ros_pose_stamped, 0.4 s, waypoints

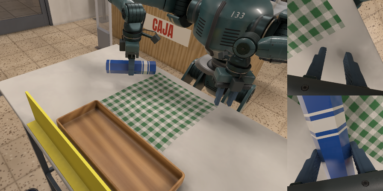R 415 -160 78, 1 0 -100, 65 76 1, 52. L 291 179 62, 0 0 -100, -71 70 0, 33. Base. Camera 880 354 498, -57 -53 -62, -72 69 7
right_pose: {position: {x: 0.4146, y: -0.1598, z: 0.0776}, orientation: {x: 0.348, y: 0.938, z: 0.002, w: 0.003}}
right_gripper: {position: 0.0524}
left_pose: {position: {x: 0.2910, y: 0.1790, z: 0.0620}, orientation: {x: -0.384, y: 0.923, z: 0.000, w: 0.002}}
left_gripper: {position: 0.0326}
base: {forward: 0.0000, left: 0.0000, turn_left: 0.000}

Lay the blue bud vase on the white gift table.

right_pose: {position: {x: 0.4056, y: -0.0716, z: 0.0735}, orientation: {x: 0.551, y: 0.835, z: 0.002, w: 0.001}}
right_gripper: {position: 0.0425}
left_pose: {position: {x: 0.2911, y: 0.1792, z: 0.0619}, orientation: {x: -0.384, y: 0.923, z: 0.000, w: 0.002}}
base: {forward: 0.0000, left: -0.0002, turn_left: 0.000}
